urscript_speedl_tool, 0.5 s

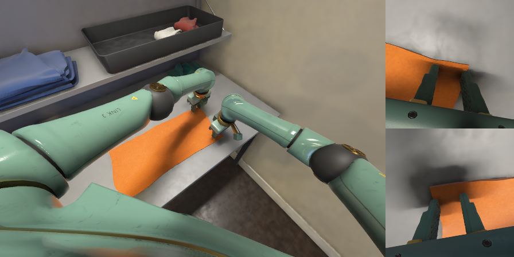R 115 545 363, -11 99 13, -77 0 -63, 31. L 18 547 529, -13 98 17, 78 0 63, 33. Base. Head 17 54. Camera 566, 0 81 58, 100 0 0

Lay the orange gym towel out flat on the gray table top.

speedl(in_tool([0.003, 0.002, 0.013, 0.00, 0.00, 0.00]), a=5) # right
rq_move(184) # right
speedl(in_tool([-0.001, -0.003, 0.007, 0.00, 0.00, 0.00]), a=5) # left
rq_move(181) # left
set_base([0.000, 0.000, 0.000])
set_head([0.00, 0.00])
